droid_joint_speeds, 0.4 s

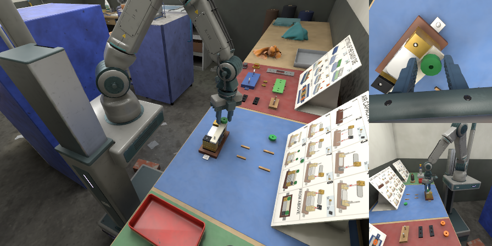R joints 43 33 -33 122 31 34 -141, 206 -395 99, 0 0 -100, 69 -73 0, 39. Torso joints 563. Base. Camera -372 -514 588, 67 35 -66, 42 -90 -5

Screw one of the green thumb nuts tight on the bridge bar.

[0.04, -0.02, 0.05, 0.01, -0.07, -0.02, -0.18, 0.87, 0.000, 0.000, 0.000, 0.000]
